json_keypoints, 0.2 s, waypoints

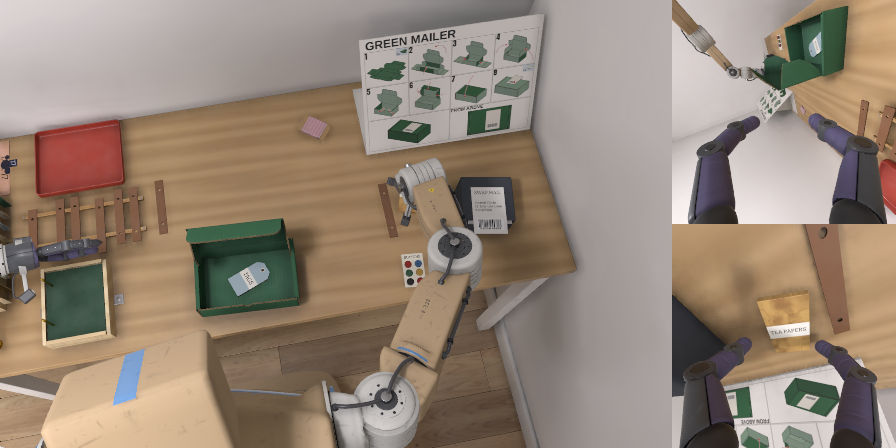R 535 -492 38, 33 -19 -93, 49 87 0, 75, tips 0 -46 146, 0 45 147. L 447 201 252, 11 -94 -34, 19 35 -92, 57, tips 0 37 146, 0 -36 147. Base. Camera -24 -195 1438, 34 -6 -94, -18 -98 0
{"right": {"points": [496.2, -470.2, 149.3, 512.1, -533.8, 38.1, 558.7, -451.2, 38.0], "thumb": [0.0, -46.4, 146.1], "index": [0.0, 45.1, 146.8]}, "left": {"points": [434.0, 313.1, 291.8, 454.1, 214.3, 216.2, 439.2, 187.3, 286.8], "thumb": [0.0, 37.2, 145.8], "index": [0.0, -36.5, 146.6]}, "base": [0.0, 0.0, 0.000]}

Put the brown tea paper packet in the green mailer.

{"right": {"points": [496.8, -469.1, 148.5, 512.8, -532.7, 37.3, 559.4, -449.9, 37.2], "thumb": [0.0, -46.6, 146.1], "index": [0.0, 45.5, 146.8]}, "left": {"points": [434.5, 313.1, 291.5, 454.7, 214.4, 215.6, 439.6, 187.1, 286.7], "thumb": [0.0, 37.4, 145.8], "index": [0.0, -36.9, 146.6]}, "base": [0.0, 0.1, 0.000]}
